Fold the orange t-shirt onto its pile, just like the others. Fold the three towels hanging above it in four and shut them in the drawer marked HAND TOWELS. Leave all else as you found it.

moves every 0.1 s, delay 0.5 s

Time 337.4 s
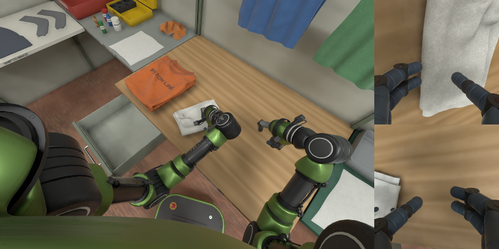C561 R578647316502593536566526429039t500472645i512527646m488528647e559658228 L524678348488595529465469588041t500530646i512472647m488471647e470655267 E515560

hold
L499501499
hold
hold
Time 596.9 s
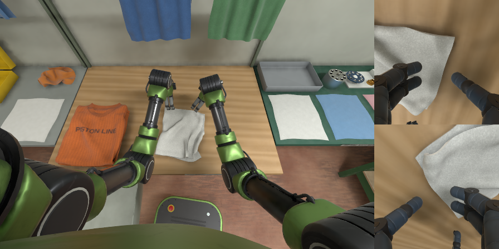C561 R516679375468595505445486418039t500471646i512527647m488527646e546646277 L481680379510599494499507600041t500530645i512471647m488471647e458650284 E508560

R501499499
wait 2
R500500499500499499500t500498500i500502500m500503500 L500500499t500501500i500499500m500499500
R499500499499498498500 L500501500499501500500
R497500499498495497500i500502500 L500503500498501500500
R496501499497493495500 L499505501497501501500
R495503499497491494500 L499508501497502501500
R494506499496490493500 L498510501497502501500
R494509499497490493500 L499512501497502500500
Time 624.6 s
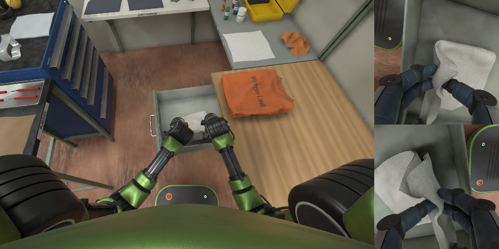C564 R527703331492600504497504400000t500494642i512509646m488509645e561656231 L495703327507600506471497596000t500506642i512493644m488492645e444657238 E500564

R500475496 L500476496
R501473495 L500474495501499500500
R501472496501499500500 L500473496
R501473496 L500473496
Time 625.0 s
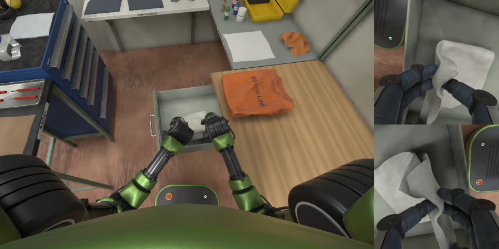C564 R527701331492600504497504400000t500494642i512509646m488509645e561656231 L495701326507600506471496596000t500506642i512493644m488492645e444657238 E500564

R500474496501500500500 L500474496501500501500
R500475495501500500500 L500475495
R500479496 L500478496
R501482497 L500482497
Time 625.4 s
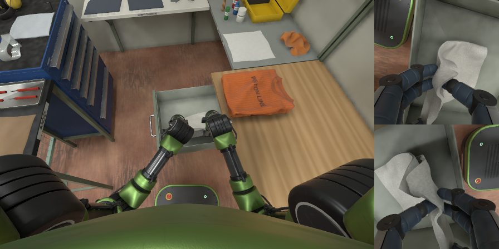C564 R527693330492600505497505400000t500494642i512509646m488509645e561656231 L495693325507599507470495595000t500506642i512493644m488492645e444657238 E500564

R501488498 L500488498
R500492498 L500492498501500500500
R500495498
R500497499
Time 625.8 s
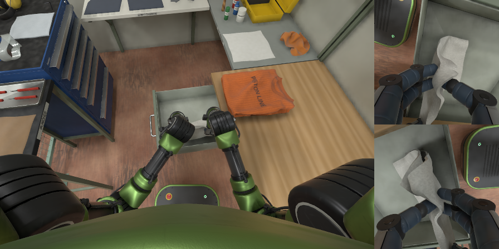C564 R527684329491599506497506400000t500494642i512509646m488509645e561656231 L495684324507599509470494595000t500506642i512493644m488492645e445657239 E500564

hold
hold
hold
hold
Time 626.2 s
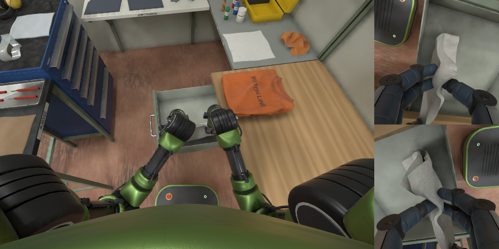C564 R528679328491599507497506400000t500494642i512509646m488509645e561656232 L495679323507599509470494595000t500506642i512493644m488492645e446657240 E500564

hold
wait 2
R500500498 L499501498
R500501497 L500502497499500500500
R500504494 L500506494
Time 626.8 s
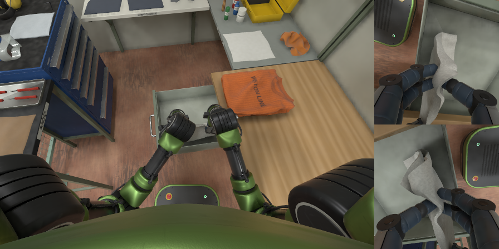C564 R528678328491599507497506400000t500494642i512509646m488509645e561656232 L495678323507599509470493595000t500506642i512493644m488492645e446657240 E500564

R501506492499500500500 L501509492498500500500
R501509490498500500500 L501513490498500499500
R501511489497500500500 L502515489497500499500
R501513489497500500500 L501518489497500499500
R501514489497500500500 L501519489496500499500
R501515491497500500500 L501520491496500499500
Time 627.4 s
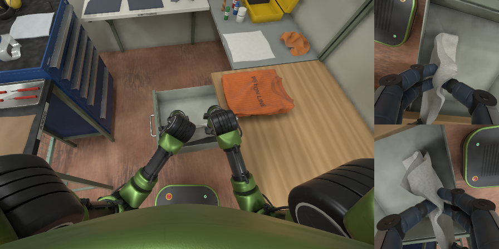C564 R527679327491599506497506400000t500494642i512509646m488509645e561656231 L495680322507599508470494595000t500506642i512493644m488492645e445657239 E500564

R501516492496500500500 L501520493497500499500
R501516495496500500500m500489495 L500520495497500499500
R501515496497500500500 L500520495497500499500
R500515497497500500500 L500519496497500499500
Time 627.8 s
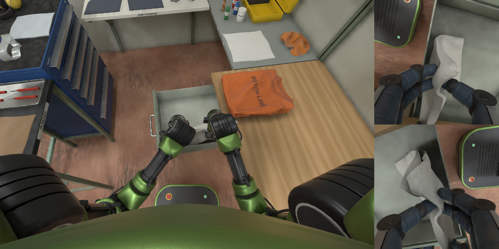C564 R528684323491600503497503400000t500494642i512509646m488509645e562656228 L496686319508600505470498595000t500506642i512493644m488492645e443657237 E500564

R500514497497500500500 L500518497497499499500
R500513498497500500500 L500516498497499499500
R501510498 L500513498
R500507499499500500500 L499509498
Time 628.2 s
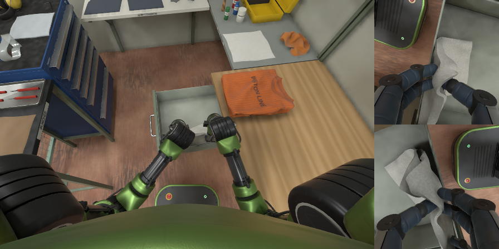C564 R528690321491600498497498400000t500494642i512509646m488509645e563656227 L496693316509600501470502596000t500506642i512493644m488492645e442657236 E500564

R500504499499500500500 L499505499499500500500
L499502499
hold
hold
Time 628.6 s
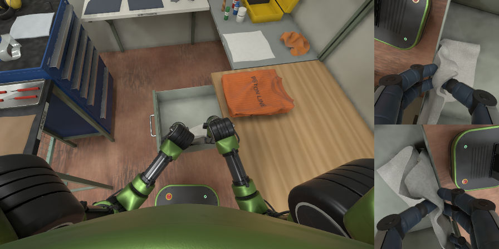C564 R528694320491600495497495400000t500494642i512509646m488509645e563656227 L497699316510599497470506595000t500506642i512493644m488492645e442657235 E500564

L500499499
R501498499 L500498499
R501495499501500500500 L500495499501500500500
R500493499 L499492499502500500500
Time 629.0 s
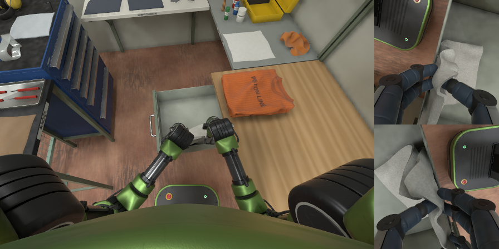C564 R528696320491599493497493400000t500494642i512509646m488509645e563656227 L497701315510599495470507595000t500506642i512493644m488492645e442657235 E500564

R500490500502500500500 L499489500502500501500
R500488501502500500500 L499487500502500501500
R500486502503500500500 L500484502503501501500
R500483503503500500500 L499481503503501501500
R500480504503500500500 L499478504503500501500
R499479505503500500500 L499476506503500501500
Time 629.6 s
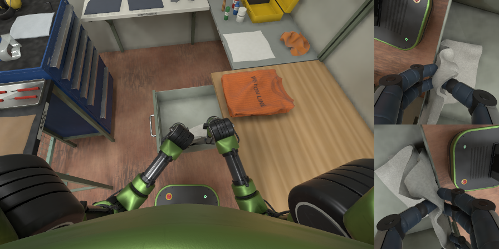C564 R528696320491599494497494400000t500494642i512509646m488509645e563656227 L497700315510599496470507595000t500506642i512493644m488492645e442657235 E500564

R499478507503500500500 L499475507503500501500
R499477508503500500500 L499474509503500501500
R499476510503500500500 L498474510503500501500
R499476510503500500500 L498473511503500501500
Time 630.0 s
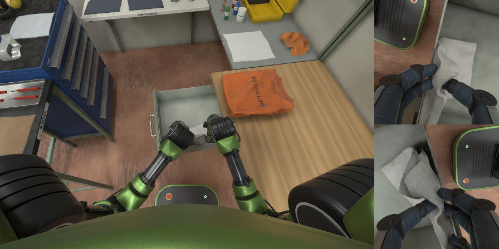C564 R528691321491600497497497400000t500494642i512509646m488509645e563656227 L496695316509600500471503596000t500506642i512493644m488492645e442657235 E500564

R499475511 L498472512
R498473513502500500500 L497471514502500501500
R498471516502500500500 L497468518
R497469518 L496466522502500501500
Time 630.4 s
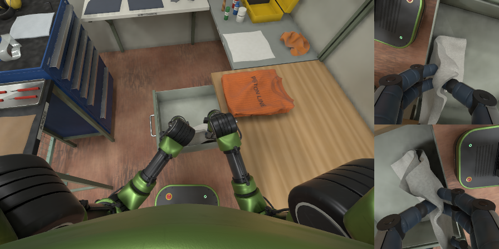C564 R528683324491600501497501400000t500494642i512509646m488509645e562656230 L496686319508600503471499596000t500506642i512493644m488492645e444657238 E500564

R497467521501500500500 L496464526
R497467523501500500500 L496465529502500501500
R497469525502500500500 L495467532
R496472525 L495470532
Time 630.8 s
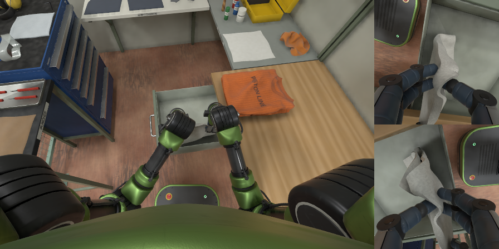C564 R527675328491600504497504400000t500494642i512509646m488509645e559657236 L495676324507600506471496596000t500506642i512493644m488492645e447657242 E500564

R496476525 L495474532
R496481524 L495480530501500500500
R497489523 L495488529
R497495523 L495494528
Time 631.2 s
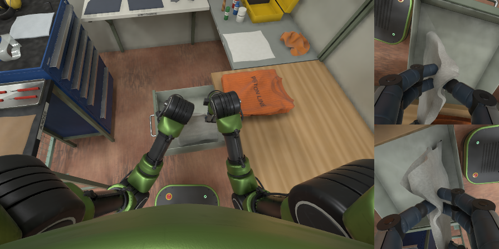C564 R527665335491599505497505400000t500494642i512509646m488509645e555657247 L494666331507599508471495595000t500506642i512493644m488492645e454656252 E500564

R497499523500500500500 L495499528500500500500
R497501523499500500500 L495501529499500500500
R497503523 L495503529
R497504522498500500500 L496504527499499499500
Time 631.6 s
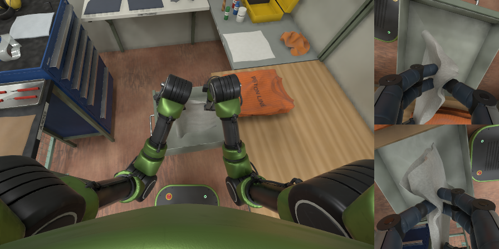C564 R525655344491599507497506400000t500494642i512509646m488509645e551655260 L493656343506599508471494595000t500506642i512493644m488492645e460653264 E500564

R497505518 L496506522499499499500
R498505514499500500500 L496506517
R499507506 L497507508499500500500
R501509500 L499509501
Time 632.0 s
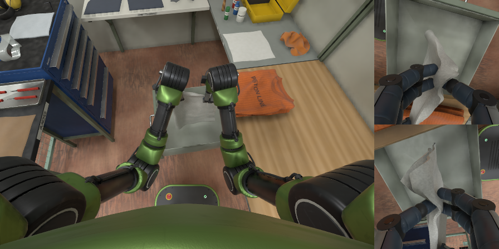C564 R524654353491599506497506400000t500494642i512509646m488509645e549653268 L491654355506599508471494596000t500506642i512493644m488492645e462651271 E500564

R502512492 L500512493
R503515487 L501515487
R503518482 L502518482
R503521479 L502521479
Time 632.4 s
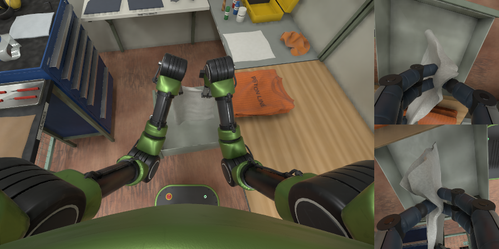C564 R523655360491600504497504400000t500494642i512509646m488509645e547651273 L490656363507600506471496595000t500506642i512493644m488492645e462648276 E500564

R504522476 L502522476
R504522475 L503522475
R504521474 L503521475
R504520474 L502520475
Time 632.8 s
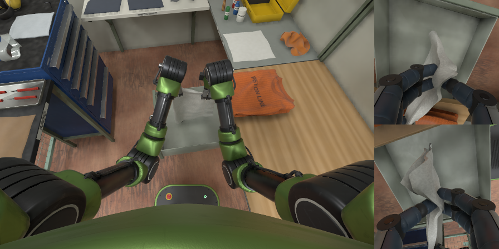C564 R523660359491600504497503400000t500494642i512509646m488509645e548652270 L490660363507600505471497596000t500506642i512493644m488492645e462649275 E500564

R504519473 L502519473
R504518472 L503518471
R504518471 L503518470
R505518471 L504518469
